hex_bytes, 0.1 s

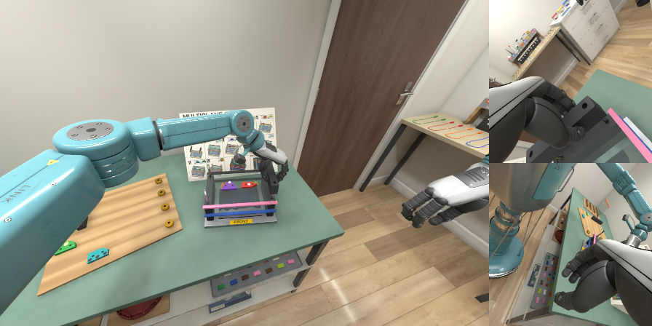R 390 326 204, 0 100 0, -100 0 4, 26, tips 16 26 125, 24 67 126, 6 68 126. L 90 390 398, 2 100 2, -100 2 -8, 19, tips 15 -30 124, 24 -64 126, 7 -64 125. Base. Head 4 39. Camera 557, 0 63 77, 100 0 0

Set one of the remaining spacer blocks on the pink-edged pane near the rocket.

800800800800800800B988008008008008008008008008008077FB8137F37F2801F5A800800800800800800800800800800800800800800
